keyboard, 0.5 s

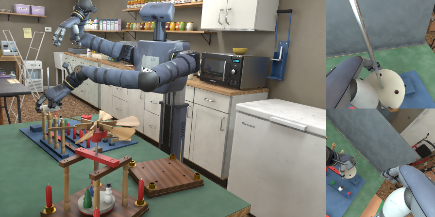R -461 54 1428, 0 100 0, -66 0 -75, 96, tips 15 -12 123, 21 106 124, 4 106 125, -13 107 122, -28 104 102. L -499 335 1241, -36 89 29, 65 1 76, 88, tips 15 6 125, 24 -97 125, 6 -98 125, -10 -41 57, -22 -41 52. Base. Camera 466, 1 24 97, 100 -5 0

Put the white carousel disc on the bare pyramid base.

L> d115 r6 s81 e2 x15 thumb 1 1 0 ring -1 -1 -1
